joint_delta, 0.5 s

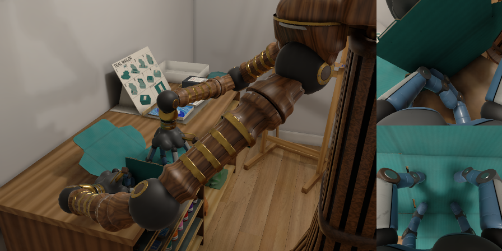R joints 39 53 -97 109 52 -95 27, 554 -49 21, 0 0 -100, 72 69 1, 90, tips 0 -55 179, 55 0 179, 0 55 179, -55 0 179. L joints 54 58 -106 72 139 -71 -8, 608 117 42, -25 -91 -32, -96 20 18, 195, tips 0 141 159, -26 0 110, -1 -99 179, 16 0 140. Torso joints 346. Base. Camera 41 1087 803, 32 -84 -43, -94 -35 0

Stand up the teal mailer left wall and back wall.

R500498493494496505494501t500499500i502496501m500500501r498504502 L524492498531478508466500t500500500i501500504m502499500r508500487
